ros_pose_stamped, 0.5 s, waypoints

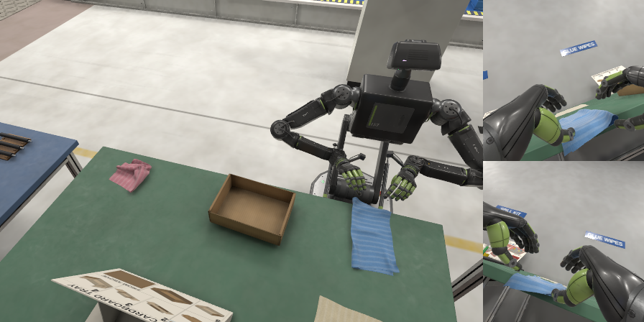R 449 -82 34, 84 44 -31, 36 -1 93, 48, tips 15 15 125, 21 78 125, 4 78 125, -12 79 122, -27 81 109. L 457 19 50, 76 -46 -47, -52 1 -85, 48, tips 15 -15 124, 21 -78 125, 4 -79 125, -12 -79 122, -28 -81 109. Base. Camera 1296 -306 1014, -65 -21 -73, -29 96 -2
right_pose: {position: {x: 0.4485, y: -0.0816, z: 0.0335}, orientation: {x: 0.478, y: 0.654, z: 0.527, w: 0.256}}
right_gripper: {position: 0.0484}
right_thumb: {thumb_x: 0.0153, thumb_y: 0.0150, thumb_z: 0.1245}
right_index: {index_x: 0.0208, index_y: 0.0783, index_z: 0.1253}
right_middle: {middle_x: 0.0039, middle_y: 0.0785, middle_z: 0.1254}
right_ring: {ring_x: -0.0123, ring_y: 0.0787, ring_z: 0.1217}
right_little: {little_x: -0.0273, little_y: 0.0811, little_z: 0.1095}
left_pose: {position: {x: 0.4573, y: 0.0190, z: 0.0501}, orientation: {x: -0.514, y: 0.685, z: -0.480, w: 0.193}}
left_gripper: {position: 0.0479}
left_thumb: {thumb_x: 0.0148, thumb_y: -0.0155, thumb_z: 0.1243}
left_index: {index_x: 0.0211, index_y: -0.0783, index_z: 0.1253}
left_middle: {middle_x: 0.0038, middle_y: -0.0785, middle_z: 0.1250}
left_ring: {ring_x: -0.0123, ring_y: -0.0792, ring_z: 0.1216}
left_little: {little_x: -0.0275, little_y: -0.0811, little_z: 0.1094}
base: {forward: 0.0000, left: 0.0000, turn_left: 0.000}

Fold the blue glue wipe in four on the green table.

right_pose: {position: {x: 0.4469, y: -0.0740, z: 0.0067}, orientation: {x: 0.416, y: 0.623, z: 0.577, w: 0.325}}
right_gripper: {position: 0.0482}
right_thumb: {thumb_x: 0.0153, thumb_y: 0.0151, thumb_z: 0.1245}
right_index: {index_x: 0.0209, index_y: 0.0781, index_z: 0.1252}
right_middle: {middle_x: 0.0039, middle_y: 0.0784, middle_z: 0.1255}
right_ring: {ring_x: -0.0124, ring_y: 0.0786, ring_z: 0.1217}
right_little: {little_x: -0.0274, little_y: 0.0809, little_z: 0.1095}
left_pose: {position: {x: 0.4451, y: 0.0184, z: 0.0064}, orientation: {x: -0.417, y: 0.646, z: -0.568, w: 0.294}}
left_gripper: {position: 0.0484}
left_thumb: {thumb_x: 0.0150, thumb_y: -0.0156, thumb_z: 0.1243}
left_index: {index_x: 0.0211, index_y: -0.0778, index_z: 0.1250}
left_middle: {middle_x: 0.0038, middle_y: -0.0789, middle_z: 0.1247}
left_ring: {ring_x: -0.0123, ring_y: -0.0791, ring_z: 0.1216}
left_little: {little_x: -0.0273, little_y: -0.0811, little_z: 0.1087}
base: {forward: 0.0000, left: 0.0001, turn_left: 0.000}
